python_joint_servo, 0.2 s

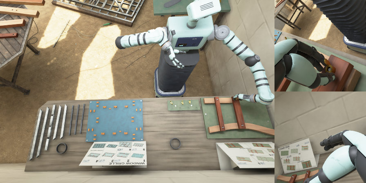R joints 74 90 -16 138 -114 66 -70, 375 -115 1337, 23 91 -35, 97 -25 -1, 81, tips 13 -10 103, 18 89 104, 3 90 105. L joints 62 60 -48 50 157 -126 -66, 512 387 936, 1 0 -100, 40 92 0, 16, tips 18 -24 105, 20 -54 106, 5 -52 105. Torso joints 264. Base. Camera 879 -360 2136, -36 -4 -93, 1 100 -5
right.servo_j([1.299, 1.568, -0.282, 2.413, -1.997, 1.146, -1.227])
right.gripper.move(0.081)
right.move_thumb(0.013, -0.010, 0.103)
right.move_index(0.018, 0.089, 0.104)
right.move_middle(0.003, 0.090, 0.105)
left.servo_j([1.089, 1.042, -0.839, 0.877, 2.734, -2.206, -1.150])
left.gripper.move(0.016)
left.move_thumb(0.018, -0.024, 0.105)
left.move_index(0.020, -0.054, 0.106)
left.move_middle(0.005, -0.052, 0.105)
torso.move(0.264)
base.move(0.000, 0.000, 0.000)

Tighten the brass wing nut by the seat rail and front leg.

right.servo_j([1.298, 1.568, -0.281, 2.413, -1.996, 1.146, -1.227])
left.servo_j([1.136, 0.998, -0.873, 0.824, 2.779, -2.360, -1.208])
left.gripper.move(0.001)
left.move_thumb(-0.007, -0.037, 0.097)
left.move_index(0.022, -0.048, 0.104)
